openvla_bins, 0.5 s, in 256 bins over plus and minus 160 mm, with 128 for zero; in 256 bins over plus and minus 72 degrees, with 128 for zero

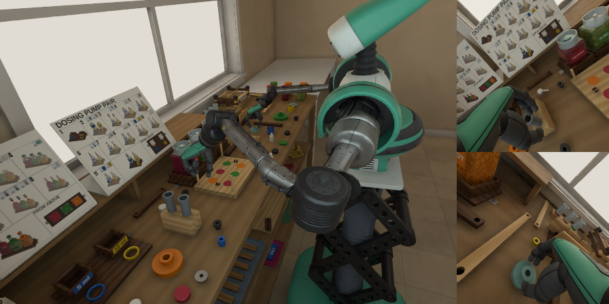R 151 -154 1555, 11 87 49, -90 -12 41, 39, tips 15 20 125, 23 74 125, 7 74 125, -10 40 66, -21 39 60. L -86 65 858, 11 87 49, 90 11 -41, 31, tips 15 -24 124, 24 -70 125, 6 -70 125, -10 -40 66, -21 -39 59. Base. Camera 670, -10 -87 -48

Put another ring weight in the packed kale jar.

129 133 131 128 128 128 31 128 133 128 128 122 128 128 122 128 128 128 128 128 128 128 128 128 128 128 128 128 84 128 128 128 128 128 128 128 128 128 128 128 128 128 128 128 128 128 128
